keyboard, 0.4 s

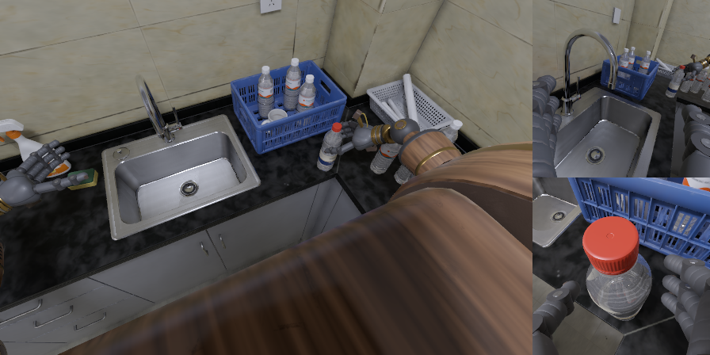R 248 687 613, -65 63 42, 54 0 84, 88, tips 0 -54 145, 23 52 147, 0 52 147, -23 52 147. L -510 528 393, 67 7 74, 75 -11 -66, 126, tips 0 76 145, 23 -74 147, 0 -74 147, -23 -74 147. Camera 1644, 0 83 55, 100 0 0

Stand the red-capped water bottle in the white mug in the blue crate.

R> d3 r1 s2 L> d1 w1
